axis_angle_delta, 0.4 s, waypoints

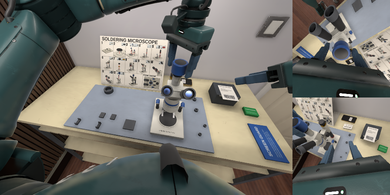R 413 -227 1156, 61 36 -71, 51 -86 0, 48. L 440 -36 1155, 1 0 -100, 76 66 1, 71. Base. Head 10 46. Camera 109 14 1346, 68 12 -72, 17 -99 0

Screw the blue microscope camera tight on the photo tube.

right position: 0.0 0.0 0.0
left position: 0.0 0.0 0.0; rotation: -0.06 -0.20 -0.98 0.1; gripper: 6.4
base: 0.0 0.0 0.0
head: -0.1 0.0
